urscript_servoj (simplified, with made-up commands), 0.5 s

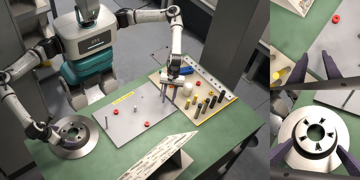R joints 110 67 -121 79 -50 84 -101, 443 -369 77, -13 48 -87, 97 26 0, 124. L joints 114 44 -121 90 -70 57 -7, 571 213 100, 25 -24 -94, -70 -71 0, 40. Torso joints 373. Base. Camera 1218 -507 1414, -49 37 -79, 56 83 3
right: servoj([1.9113, 1.1733, -2.1032, 1.3802, -0.8751, 1.4620, -1.7555])
right: rq_move(7)
left: servoj([1.9974, 0.7736, -2.1173, 1.5744, -1.2249, 0.9879, -0.1156])
left: rq_move(175)
set_torso([0.373])
set_base([0.000, 0.000, 0.0000])

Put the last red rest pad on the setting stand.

right: servoj([1.9125, 1.1732, -2.1033, 1.3810, -0.8764, 1.4623, -1.7542])
left: servoj([2.0721, 1.0281, -2.1306, 1.5282, -1.1799, 1.1392, -0.4032])
set_base([0.000, 0.000, 0.0002])
